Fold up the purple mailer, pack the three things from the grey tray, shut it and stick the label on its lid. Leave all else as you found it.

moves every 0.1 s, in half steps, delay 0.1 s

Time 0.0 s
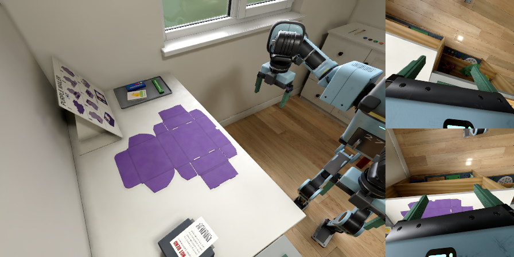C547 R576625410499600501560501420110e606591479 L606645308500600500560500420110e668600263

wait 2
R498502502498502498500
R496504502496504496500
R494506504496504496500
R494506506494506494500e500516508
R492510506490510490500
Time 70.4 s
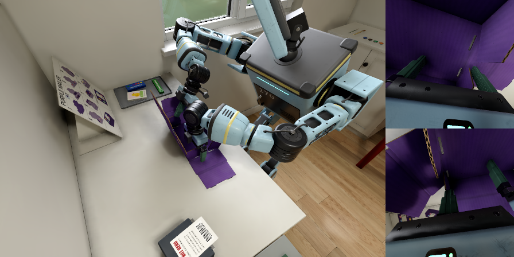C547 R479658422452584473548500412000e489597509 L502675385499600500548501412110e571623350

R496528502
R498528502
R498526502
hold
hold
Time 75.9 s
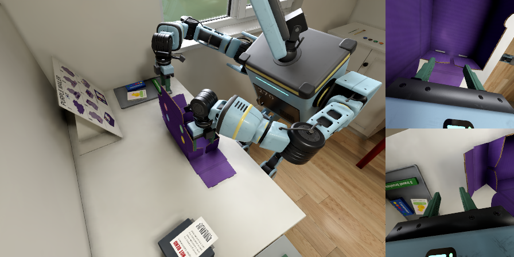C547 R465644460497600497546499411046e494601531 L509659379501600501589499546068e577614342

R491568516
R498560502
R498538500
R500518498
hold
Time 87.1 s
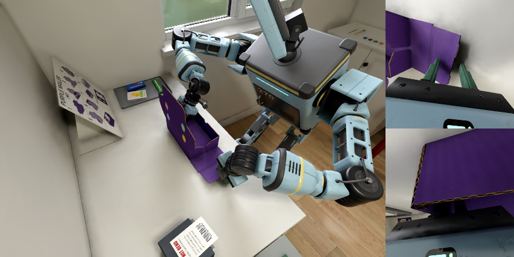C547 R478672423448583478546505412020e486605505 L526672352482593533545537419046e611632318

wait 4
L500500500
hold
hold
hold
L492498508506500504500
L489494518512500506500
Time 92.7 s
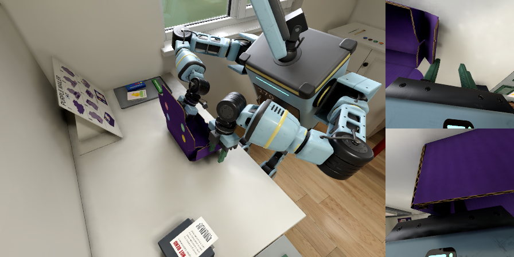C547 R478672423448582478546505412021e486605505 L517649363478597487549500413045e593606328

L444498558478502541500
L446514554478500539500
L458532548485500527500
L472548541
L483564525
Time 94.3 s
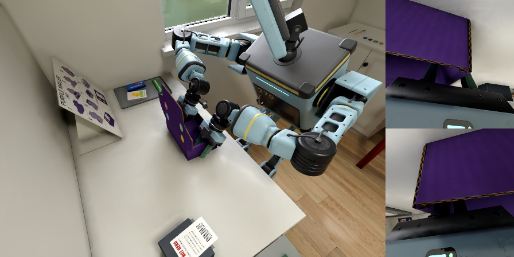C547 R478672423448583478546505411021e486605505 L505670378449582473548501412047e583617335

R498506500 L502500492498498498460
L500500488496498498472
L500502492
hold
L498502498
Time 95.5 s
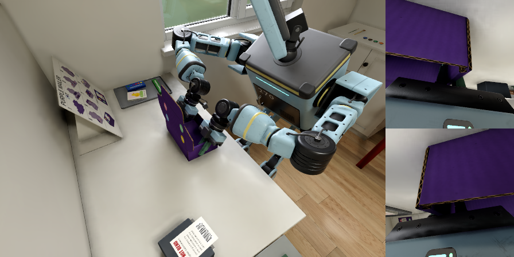C547 R478671423447582478546506411020e486605505 L505670377453582466548491413020e581615337

L504506492477500487500
L502514494486498493500
L502524494
L502530494500500498500
L502536494504500500500
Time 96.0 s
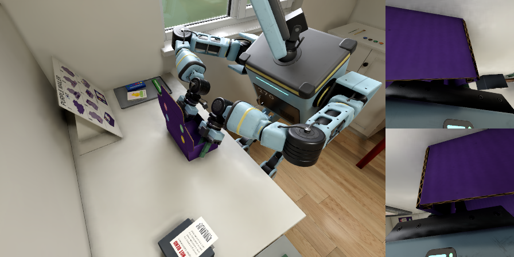C547 R478671423447582478546506411020e486605505 L506672377457580458547480414022e578614341

L500534496508500504500
L498530498510500508500
L496520498512500509500
L496510500514502511500
L496508496508502512500
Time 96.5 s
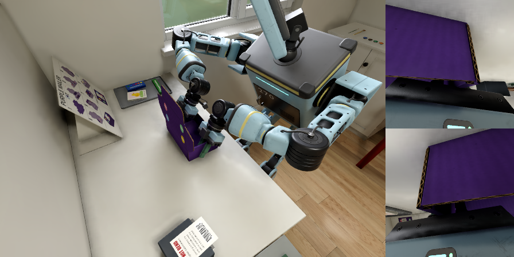C547 R478671423448582478546506411020e486605505 L505673378455583468549492413020e581617338

hold
hold
R506490504500498496540 L506494498502502502500
R514468509500498492540 L512476502504500498500
R525434513502498488540 L522442509510500494500
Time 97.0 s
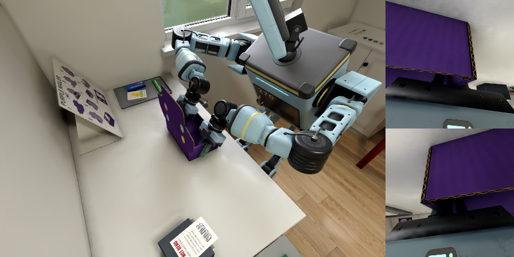C547 R479670423450584478546505412028e486604505 L506671378454584469549495413020e581617337

R533416519503500482540 L531418515514502489500
R529414523505500478540e515462531 L537408513515500485500
R513430529505500480500e517466535 L538416502517500483500
R478458543505504482500e514490545 L543436476523502479500
R446484554505508484500e510514554 L552458446529502477500
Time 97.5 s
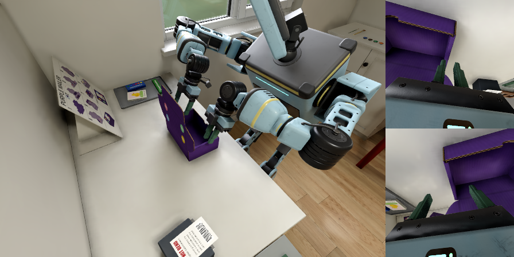C547 R484650430464591481547500412090e490596514 L515651379465592482548501412020e586607334

R426500561507508486500e508524554 L555472428531502475500
R417506565507508486500e510520550 L555476422531502475500
R415506568505510486500 L549480430529504477500
R417506567506510488500 L543482438523502479500
R417508567508510488500 L532486455517502485500
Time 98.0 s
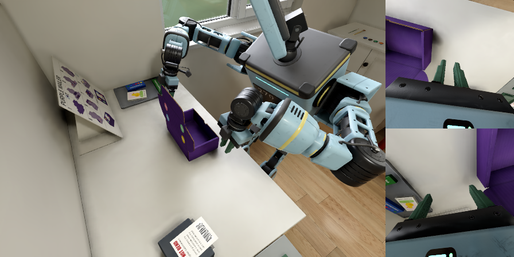C547 R464650447476596488540498408090e492601527 L529643361486599508547514413020e602608322

R417508565508510488500 L519492473512502492500
R417506565506510488500 L508498488
R419506567505510486500e498502496
R417506567505510486500e493498484
R419506565508508488500e489502474
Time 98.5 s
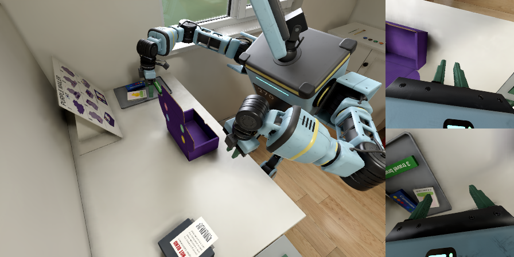C547 R441652465489599494532498405090e493604530 L532641356491598516547518414020e607609320

R419506565508508488500e487502465
R422506561506508490500e482500455
R438516549506508492500
R457528534504506494500
R477530515
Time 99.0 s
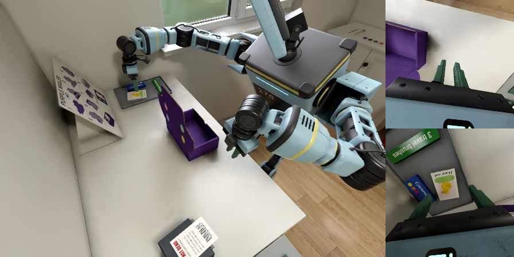C547 R421656481501600499524499403090e488606518 L532641356491598515547518414020e606609320

R492526504
R500516498
R500506498502500500500
R500502500
hold
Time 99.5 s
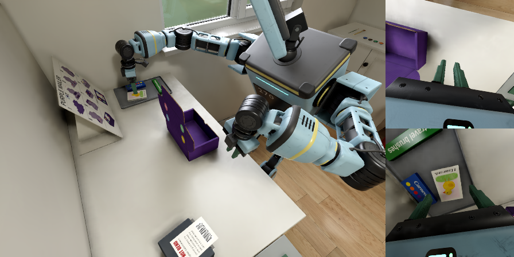C547 R420660482501600500524500403090e488608517 L532641356491598515547518414020e606609320

R500504500
R500518500
R498534498500502502500
R498544500
R500546500
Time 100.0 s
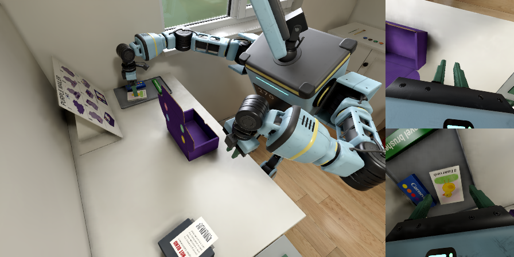C547 R420666482500600500523500403090e488610518 L532641356491598515547518414020e606609320

R500540500
R500530500
R500516500
hold
hold
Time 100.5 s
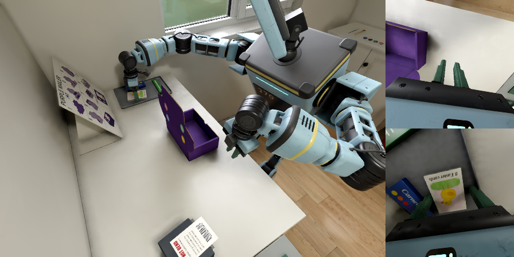C547 R420673482500600500523500403090e487613518 L532641356491598515547518414020e606609320

hold
hold
hold
R500500502
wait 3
R500500500500500500478
hold
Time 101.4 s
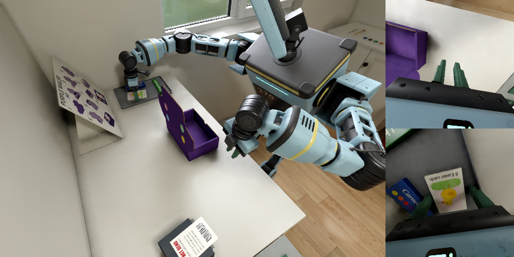C547 R420673482500600500523500403090e487613519 L532641356491598515547518414020e606609320

hold
hold
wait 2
R500480500
R502458500e502478498
R506430496e504468500
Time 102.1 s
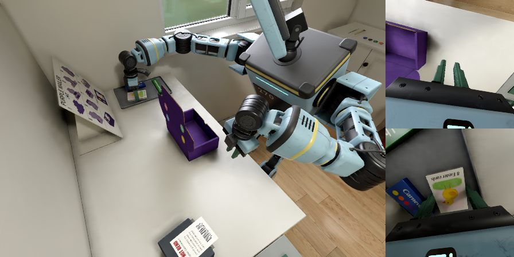C547 R420670482500600500523500403073e488611519 L532642356491598515547518414020e606609320

R516414491e506462504
R541426478500496500500
R567450465500494500500
R584472455500492500500
R592482450500492498500
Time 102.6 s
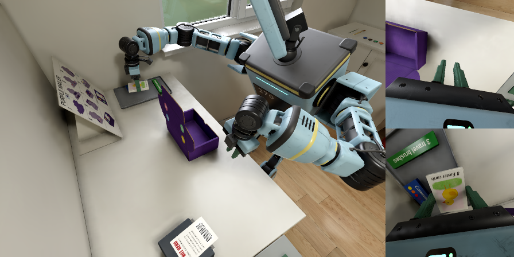C547 R431653476499600500526501403073e491604525 L532641356491598515547518414020e606609320

R594488450500492498500e511488522
R594488450500492498500
R594488450498490498500
R594488448498490498500
R592488448500492498500
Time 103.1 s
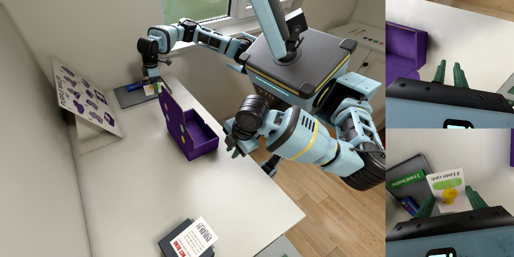C547 R456649463499600500534500406073e493602529 L532641356491598515547518414020e606609320

R592488448500492498500e499480486
R590490442500492498500
R587492436500492498500
R577496425500492498500
R567500417498494498500e489472430
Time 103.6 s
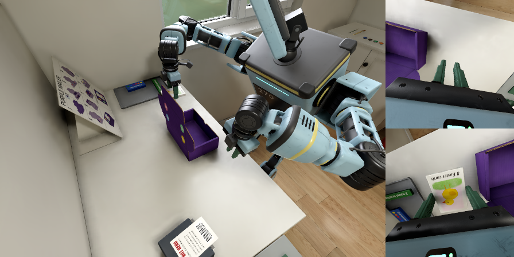C547 R480646447499600501541501409073e491597520 L532641356491598515547518414020e606609320

R554504410498496500500
R544506406500496500500
R538508400500496500500
R534510399
R534508399498496500500e506492404
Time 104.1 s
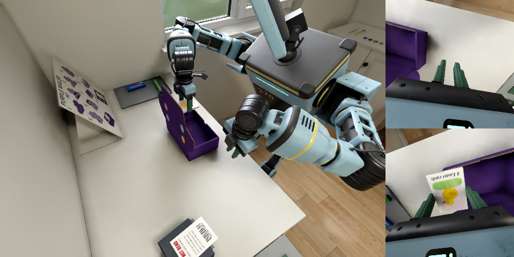C547 R492647425500600501544501410073e489593500 L532641356491598515547518414020e606609320

R534508401e514490401
R530508409e516496413 L502500500
R527508419498498500500e517504421
R518506443e514504445
R511502466
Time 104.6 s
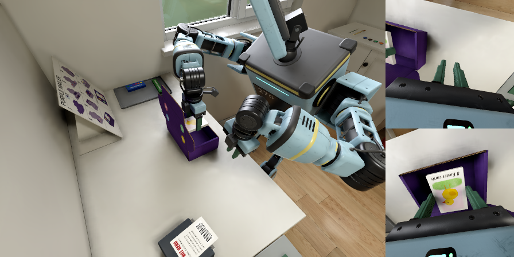C547 R500649399500600500546500411073e493592475 L533642356491598515547518414020e607610320

R505500486
R502500496
hold
hold
R492512496
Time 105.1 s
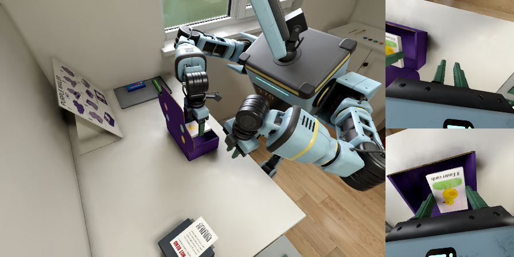C547 R502650395500600500547500411073e494592471 L533641356491598515547518414020e607610320

R486526495500498500500
R488550494
R492568496
R498572498e494530490
R500562500
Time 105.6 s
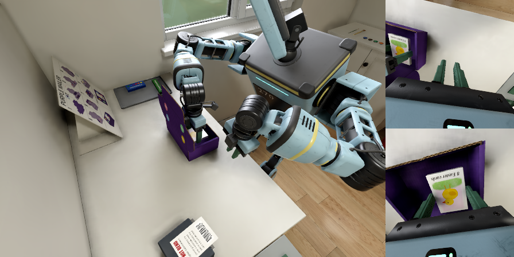C547 R499662394500600500547500412073e492598469 L533641356491598515547518414020e607610320

R502546500
R500534500
R500524500
R500518500
R500510500
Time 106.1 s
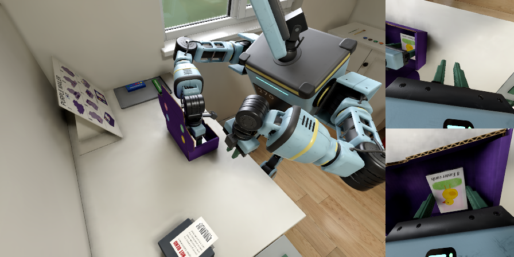C547 R499673394500600500547500412073e491603468 L533642356491598515547518414020e607609320

hold
hold
R500506500500500498510
hold
hold
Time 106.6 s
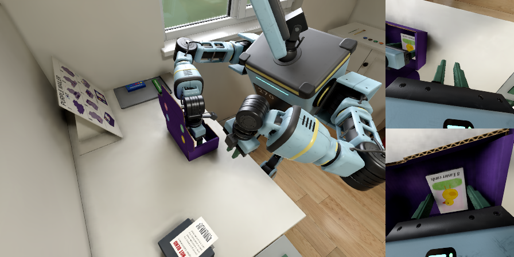C547 R499673394500600501547501412083e491604468 L533642356491598515547518414020e607609320

hold
R500498500
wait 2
R500478500
R500454500
R498424500e508460506
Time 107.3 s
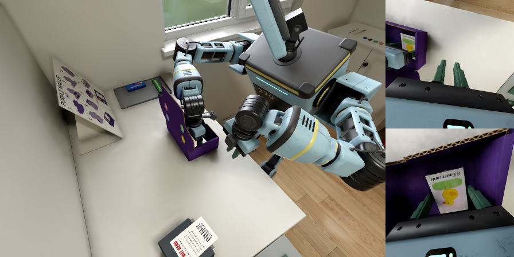C547 R499672394500600500547500412083e491604468 L533642356491598515547518414020e607609320

R498404502e512448508
R495406516
R490426538
R479458571
R470480595e482490595
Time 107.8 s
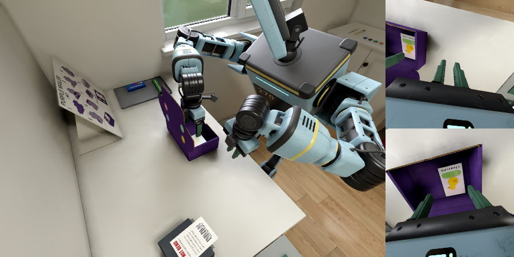C547 R497649399500600500547500412083e492592478 L533641356491598515547518414020e607610320

R466492605e484498605
R466492607e490502606
R468494607e496508606
R466494607e502512604
R460496606
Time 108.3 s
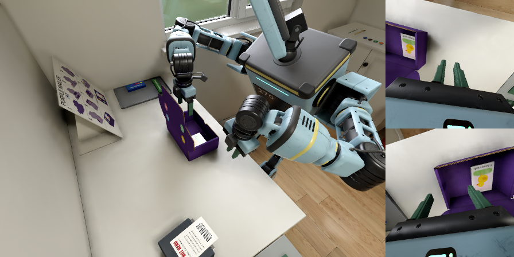C547 R489646428500600500548500412083e489594507 L533642356491598515547518414020e607610320

R452496600
R442500594
R434504589e517522569
R425508583
R419508575502498502500
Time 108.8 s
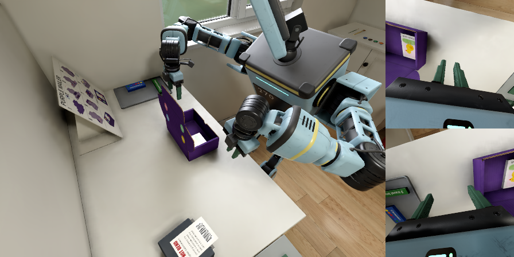C547 R476646452500600500548499412083e492599526 L533642356491598515547518414020e607610320

R415508574
R415508570
R415510570e507510518
R413510570e504502510
R413508572
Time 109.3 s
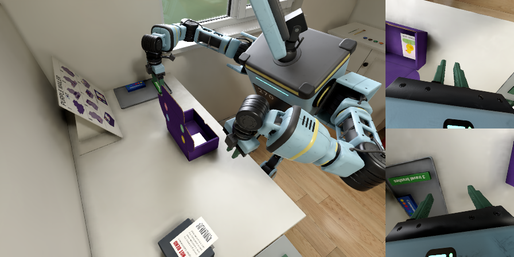C547 R453649472500600500548500413083e495605535 L533641356491598515547518414020e607610320

R413510572500498500500
R413512570
R413510568
R415508570502500502500
R419510565e480494453
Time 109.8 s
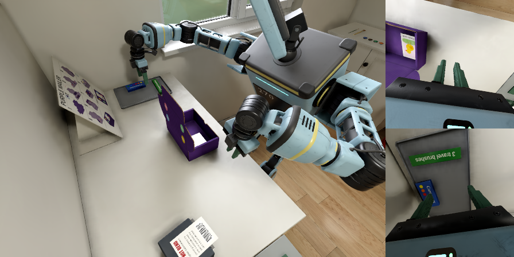C547 R428652493501600499549499413083e492607530 L533642356491598515547518414020e607610320

R432518553
R449524536
R473532519
R488530504
R498518498
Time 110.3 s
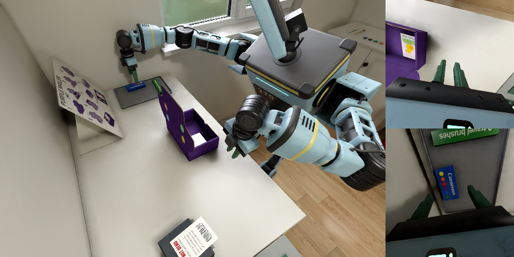C547 R415657504500600500549500413083e489608522 L533641356491598515547518414020e607610320

hold
hold
hold
R498514498500500500482
R496530498
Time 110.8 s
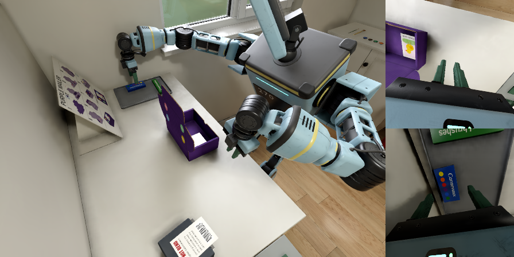C547 R415660504500600500549500413083e489609523 L533641356491598515547518414020e607610320

R496540498
R498542498
R498536498
R500526498
R506512490
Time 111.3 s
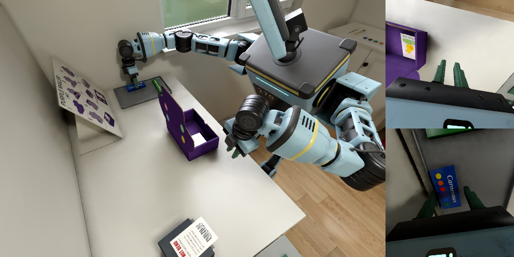C547 R414669504500600500549500413065e488613522 L533641356491598515547518414020e607610320

R511506484
R508512488
R504520494
R502520498
R502520498498498496500
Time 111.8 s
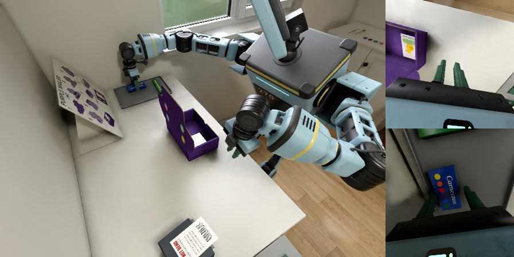C547 R415670501498600501549502413066e489614523 L533641356491598515547518414020e607610320

hold
hold
hold
hold
R500500502500500500482
hold
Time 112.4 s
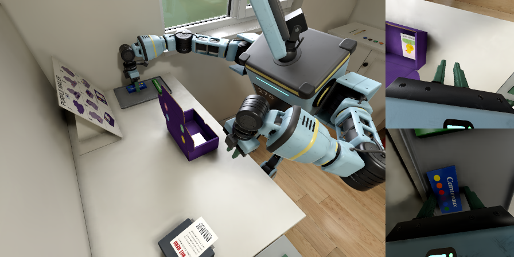C547 R415673501500600500550500413065e489615523 L533641356491598515547518414020e607610320

R500500500
hold
hold
hold
R500500500500500500504
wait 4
R500480500
R500456500
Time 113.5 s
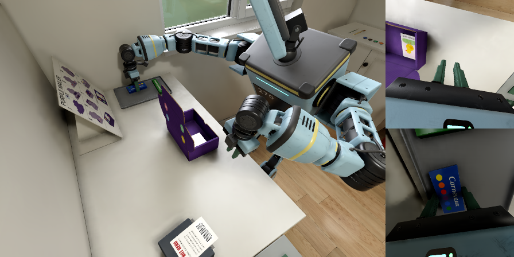C547 R415673501500600500550500413054e489614523 L533641356491598515547518414020e607610320

R506426494e506464500
R515412485
R541426466500502500500
R566454449
R579474437
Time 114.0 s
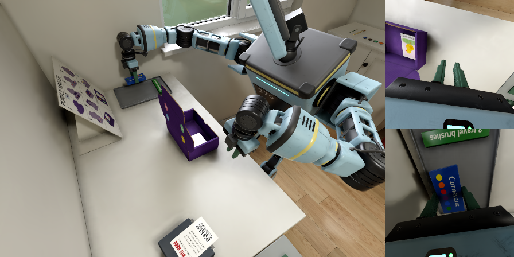C547 R421655496500600500549500413054e492607528 L533642356491598515547518414020e607610320

R585484432e517490533
R587490430
R587490430
R587488428
R587488430498502498500
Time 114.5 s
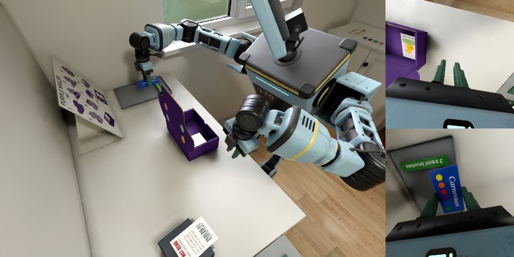C547 R444650478499600501549501413054e494605534 L533641356491598515547518414020e607609320

R587490430e500486492
R587490430e495480480
R587488428e493480474
R587490426e491480468
R583492423e488476456
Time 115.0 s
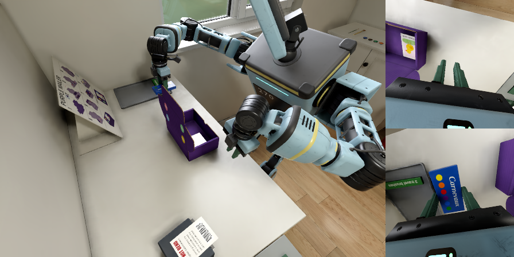C547 R467647459500600500548500412054e493601529 L533641356491598515547518414020e607610320

R575494417
R564498409500502500500
R554504404
R542508398e488478406
R534512397e492484402
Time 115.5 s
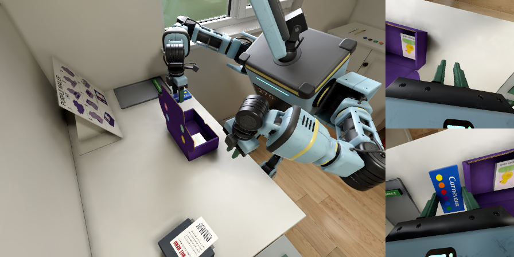C547 R483646438499600501547501412054e490596514 L533641356491598515547518414020e607610320

R526512401e496492406
R520512411498500500500e501496416
R513508437e504498440
R508506462e503500466
R503502484
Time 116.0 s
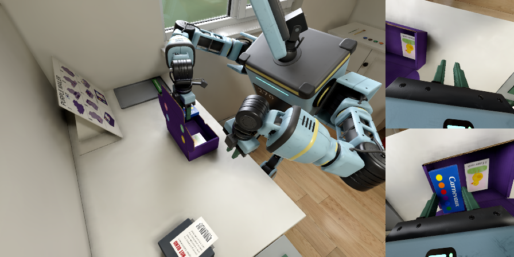C547 R490649414500600501547501412054e489593490 L533642356491598515547518414020e607610320

hold
R500500500
hold
R498502500
R494520498500498500500
R490542496
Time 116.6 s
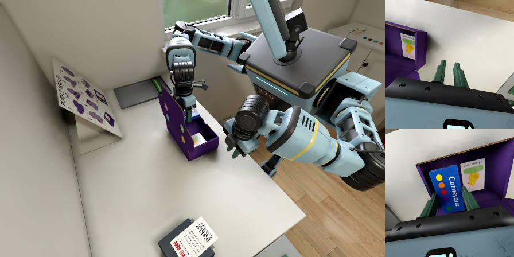C547 R490650412500600500547500412054e489593488 L533642356491598515547518414020e607609320

R494570496
R498584498e492532494
R500574502
R500552502
R500536500
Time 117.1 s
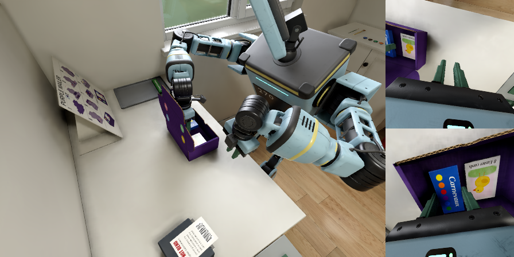C547 R489668411500600500548500412054e487602487 L533642356491598515547518414020e607610320

R502528500
hold
R500504500
R500502500
hold
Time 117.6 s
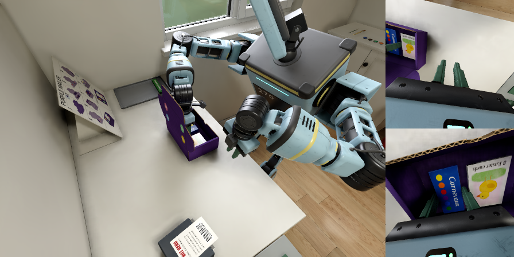C547 R489673411500600500548500412054e487604486 L533641356491598515547518414020e607610320

R500502500500500500510
R500502500500500500509
hold
hold
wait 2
R500480500
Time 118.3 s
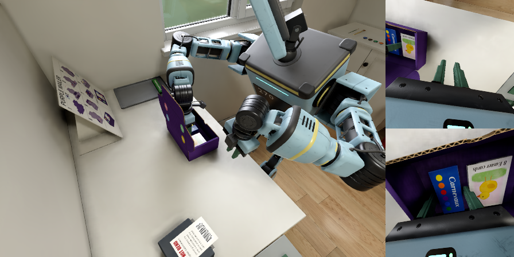C547 R489673411500600500548500412063e487604486 L533641356491598515547518414020e607610320

R500456500
R498426500
R498408502e510456510
R497408514500496500500e511456518
R493422532500490500500e507468532
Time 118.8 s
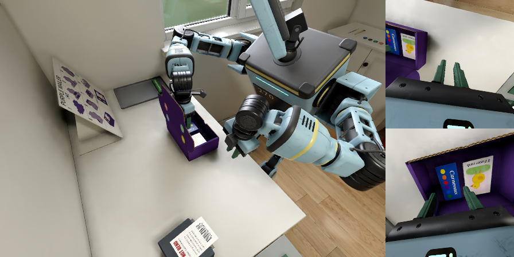C547 R489656412500600500548500412063e488598488 L533641356491598515547518414020e607609320

R487450565500480500500e503484564
R482474591500472498500e500500588
R478488605502468498500e502510600
R474492605502464500500
R470498603502462500500
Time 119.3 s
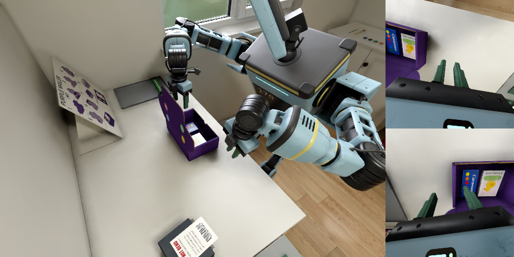C547 R485646433500600500567500426063e489595506 L533641356491598515547518414020e607609320

R464500602502460500500
R458504598502456500500
R452506596502452500500e523530579
R448510594502448500500e527526573
R444512592502448500500e527526563
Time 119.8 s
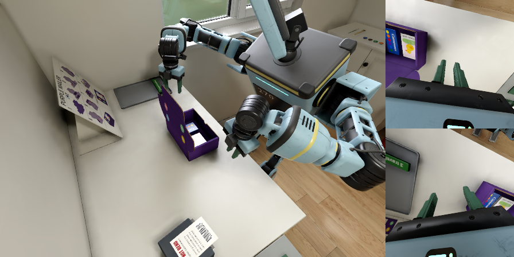C547 R474647460500600500591500459063e493603531 L533642356491598515547518414020e607610320

R442512590502448500500
R444512590502446498500
R444514590502446500500
R442514590500446500500
R442514590500446500500
